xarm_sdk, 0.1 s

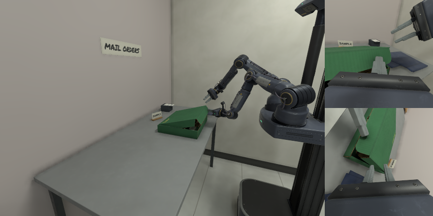R 611 -246 197, 55 60 -58, 45 37 81, 28. L 557 -146 133, 87 -50 -4, -50 -87 3, 0. Base. Camera 348 1212 520, 44 -86 -27, -89 -45 -2
right.set_servo_cartesian([610.8, -245.6, 196.6, 125.3, -3.8, 134.6])
right.set_gripper_position(216)
left.set_servo_cartesian([557.2, -145.6, 132.7, 147.4, -86.9, 2.9])
left.set_gripper_position(0)
base.move(0.0, 0.0, 0.0)

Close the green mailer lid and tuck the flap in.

right.set_servo_cartesian([625.4, -230.2, 197.6, 130.0, -2.1, 135.1])
right.set_gripper_position(0)
left.set_servo_cartesian([557.5, -145.6, 132.6, 147.9, -86.9, 2.4])
left.set_gripper_position(34)
base.move(-0.1, 0.0, 0.0)
